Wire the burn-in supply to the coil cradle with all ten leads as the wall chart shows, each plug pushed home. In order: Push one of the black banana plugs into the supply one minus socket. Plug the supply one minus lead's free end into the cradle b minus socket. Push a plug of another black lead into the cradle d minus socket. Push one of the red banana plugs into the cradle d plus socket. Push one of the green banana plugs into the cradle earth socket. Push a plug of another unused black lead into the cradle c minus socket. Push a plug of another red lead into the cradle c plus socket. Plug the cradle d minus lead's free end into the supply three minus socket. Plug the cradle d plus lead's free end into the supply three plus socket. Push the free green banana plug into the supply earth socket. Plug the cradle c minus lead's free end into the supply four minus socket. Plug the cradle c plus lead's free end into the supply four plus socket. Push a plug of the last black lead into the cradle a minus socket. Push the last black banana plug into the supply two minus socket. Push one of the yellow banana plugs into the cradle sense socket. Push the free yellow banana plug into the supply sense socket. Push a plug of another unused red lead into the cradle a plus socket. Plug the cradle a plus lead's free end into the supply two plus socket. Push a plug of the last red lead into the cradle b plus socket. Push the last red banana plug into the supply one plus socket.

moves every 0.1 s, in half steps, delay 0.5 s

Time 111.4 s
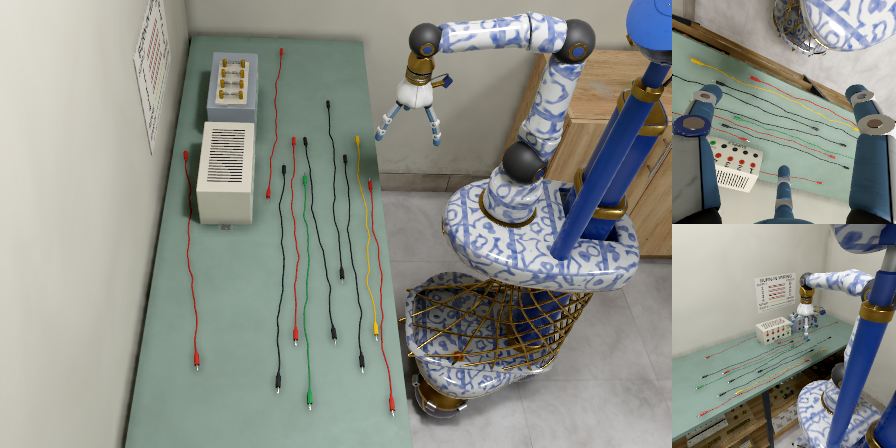C549 R569770563499600501496501400142t500418647i571541647m429541647e651703565

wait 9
R498502497
R492516479498506497500t500506500i495497500m505497500
R481534457496512493500t500512500i490494500m510494500
R471550436494516490500t500511500i490494500m510494500
R467560422491520489500t500509499i491495499m509495499
R466564416489522490500t500506500i491495500m509495500
R466566416489524490500t500505500i490495500m510495500
R463566415488524491500t500506500i490494500m510494500
R463566415488522491500t500507500i490494500m510494500
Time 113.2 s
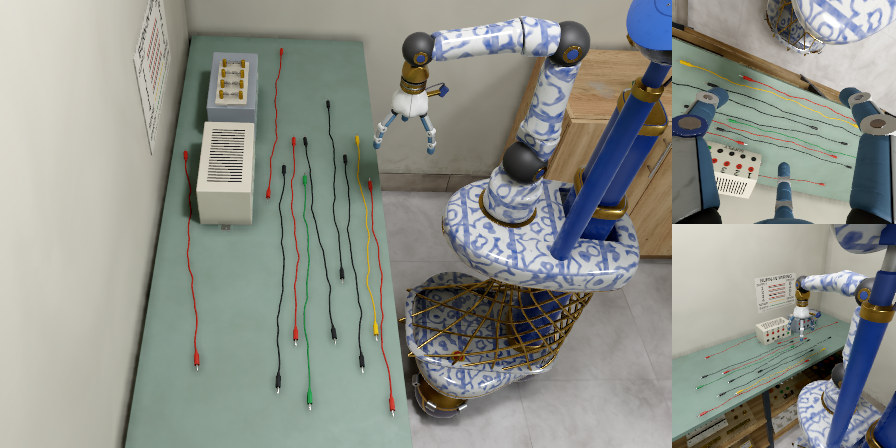C549 R567775557503600499490499400130t500427647i563536647m437536647e647703562

R466566416488522491500t500508500i490494500m510494500
R465566414486524492500t500508500i490494498m510494498
R463566415484524493500t500508500i490494494m510494494
R464566417485522495500t500508500i490494490m510494490
R464566417485522495500t500508500i489494488m511494488e447538455
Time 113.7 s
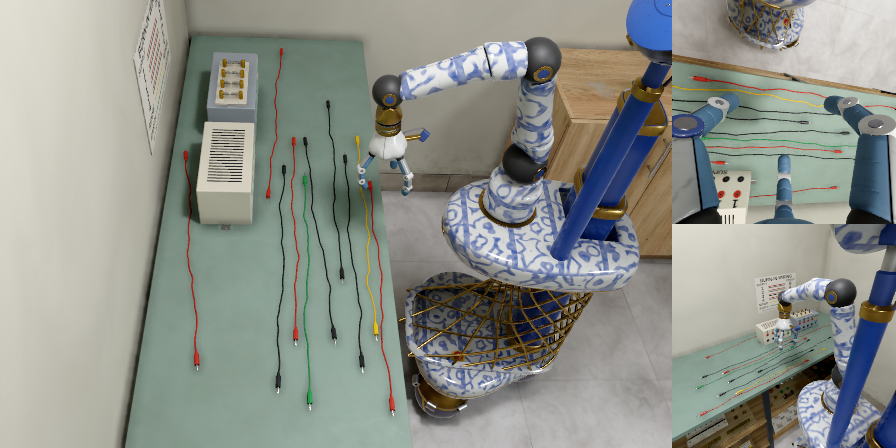C549 R557792534512599489469493405100t500438647i549528647m451528647e629705549

R466566416485524495500t500511495i490494491m510494491e450542455
R465566414485524495500t500512491i490495496m510494496
R465562414484524496500t500511489i491495499m509495499
R463558411484524496500t500512491i495497500m505497500
R460552407485524498500t500510495i495497500m505497500
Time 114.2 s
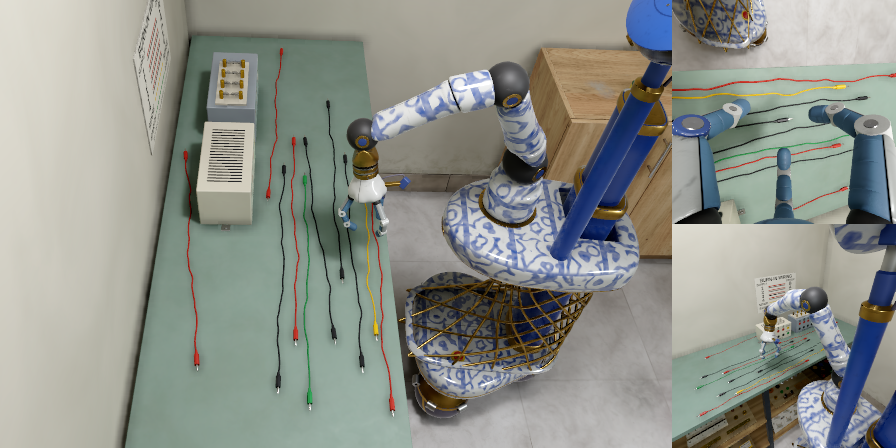C549 R548810511516595475450486414066t500451647i532518639m468518639e612713536

R461544404483524499500t500508498
R461536404483524499500t500505499e471546468
R465528418486520499500t500504499
R475518436488514500500t500506500
R486508464492508502500t500504499i497498498m503498498
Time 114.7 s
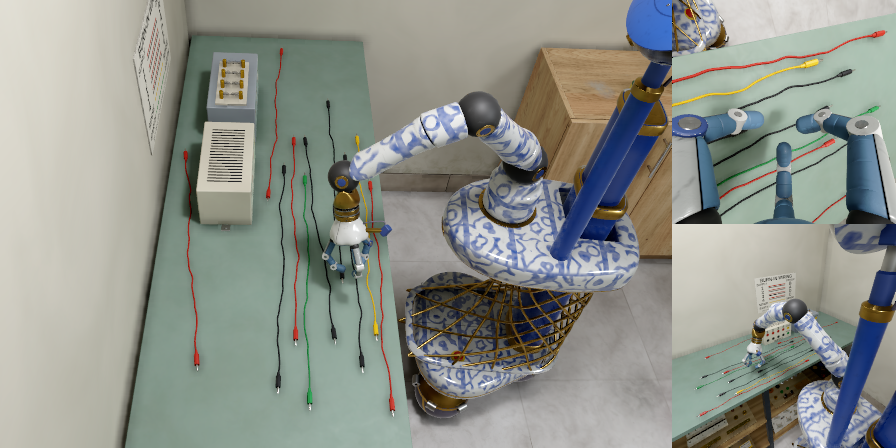C549 R539827488515591460432480429035t500469634i520511633m480511633e599726525

R494500487497504502500t500502500i499500500m500500499
Rt500501500
Ri501501501m499501501
Rt500501500i501500500
hold
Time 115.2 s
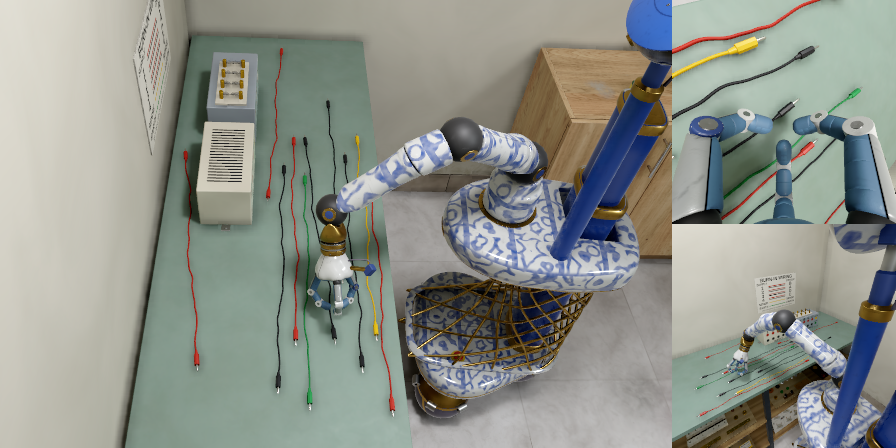C549 R530835467509585449421475444024t500479633i517510633m483509633e591738518

R501510497t500505500i497498500m504498500
R501532490500504500500t500502499i497498499m503498499
R502542487t500502500i498499500m502499500
R503540489498504501500i499499499m501499499
R502532492t500503499i497498498m504498498
R502530492t500500499i499500500m501500500
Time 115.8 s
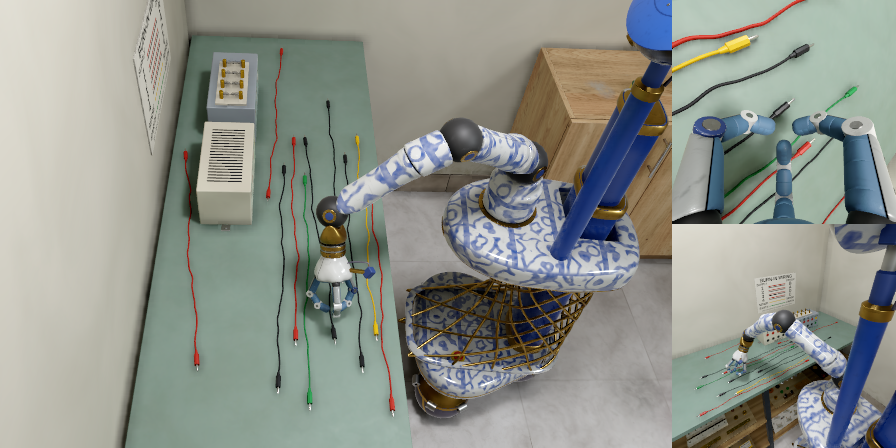C549 R530835466508585448421474445022t500481633i516509633m483510633e591738518

R500520493t500502499i497498499m503498499
R501508497t500500501i500500501m499500501
Rt500501500i499499499m501499499
Rt500500501i501501501m499501501
R500500500t500504500i497498501m503498501
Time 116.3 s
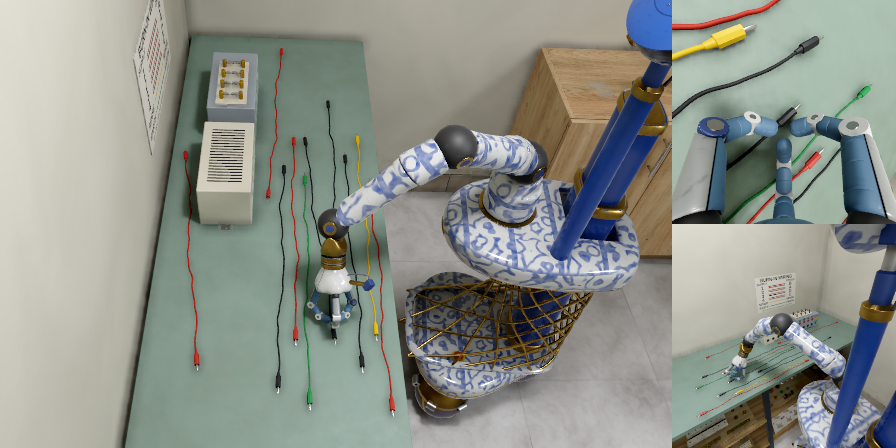C549 R530844463507585447419473447015t500484632i513507632m487507632e588742516

hold
Rt500505500i496498500m504498500
Rt500499500i496498500m501500500
Rt500499500i496498500m500500499
Ri496498500
Rt500502499i499499498m502498498
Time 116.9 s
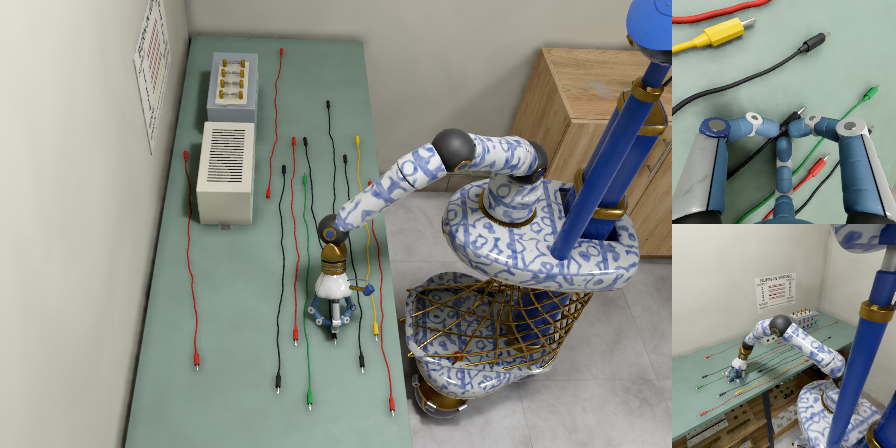C549 R530847462506585447419473447011t500486632i511507632m489507632e588744515

Rt500504498i497498497m505497497
Rt500504498m505497497
Rt500502499i499500499m503497499
hold
Rt500501500
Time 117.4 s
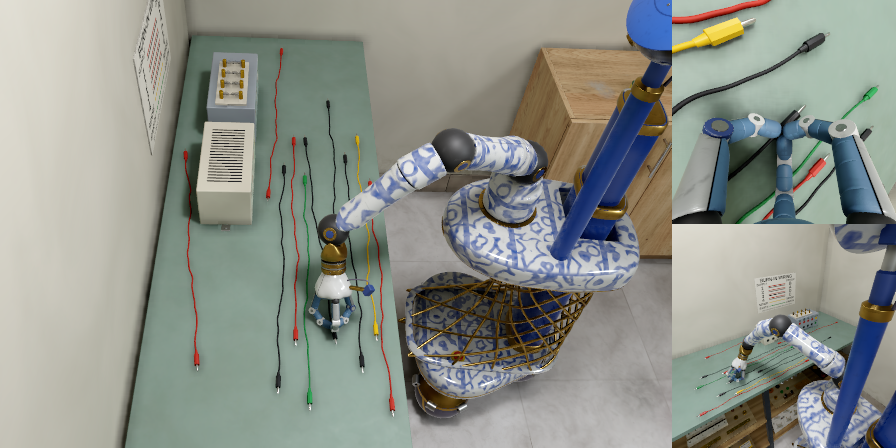C549 R530847462506584447419473447005t500488633i506504633m490506632e588744515

Rt500504501i498500501m503498501
hold
Rt500505501i497499501m503498501
R500500500t500502499i498499499m502498499
R500492500t500504497i494497496m505496496
